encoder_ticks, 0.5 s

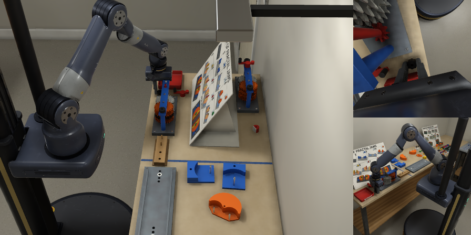R joints -52 55 78 1 47 -38, 370 403 817, 0 1 -100, -100 1 0, 24. Torso joints 505. Base. Camera 527 -1120 2022, -4 75 -67, 100 4 -2
1454,2676,2935,2057,2578,1620,24,505,0,0,2048

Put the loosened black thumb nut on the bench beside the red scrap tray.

1455,2677,2935,2056,2577,1619,39,505,0,0,2048
